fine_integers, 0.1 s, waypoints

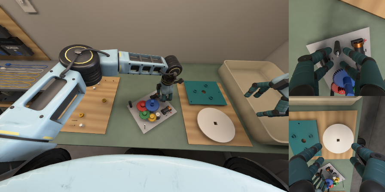R 311 -414 1038, 0 0 -100, -100 0 0, 64, tips 19 -40 131, 19 40 131, -19 40 131, -19 -40 131. L 436 -94 872, 0 0 -100, -95 -31 0, 23, tips 18 21 131, 19 -19 131, -19 -15 131, -19 15 131. Base. Camera 123 1 1351, 55 3 -84, 4 -100 0
31110,-41450,103849,22195,-22196,-26,6376,1858,-4023,13137,1857,3973,13088,-1857,3974,13088,-1857,-3977,13097,43632,-9430,87199,25392,-18441,-7,2307,1829,2056,13077,1857,-1870,13090,-1857,-1531,13056,-1857,1456,13064,0,0,0

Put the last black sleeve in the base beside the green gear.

31102,-41444,103851,22201,-22234,70,6366,1858,-4003,13049,1857,4006,13072,-1857,4007,13072,-1857,-4015,13072,43609,-9529,87223,25380,-18414,61,2218,1866,1914,13071,1857,-1923,13084,-1857,-1953,13046,-1857,1917,13050,-4,18,-1
